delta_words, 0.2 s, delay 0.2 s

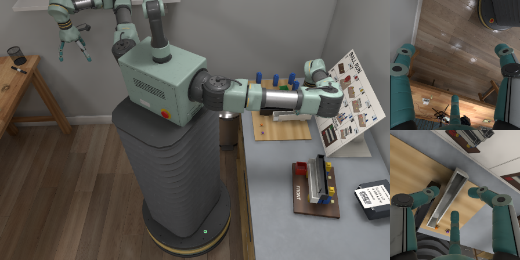R 433 1086 1003, 0 100 0, -2 0 -100, 57, tips 0 -40 147, 30 17 146, -30 17 146. L -641 891 1269, 0 100 0, 81 0 -58, 142, tips 0 82 147, 71 -41 147, -71 -41 147. Base. Camera 1170, -5 77 64, 100 7 0

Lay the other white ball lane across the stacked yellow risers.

R down 17 close 4t500505500i500500500m500501500 L right 0 tipaway 0
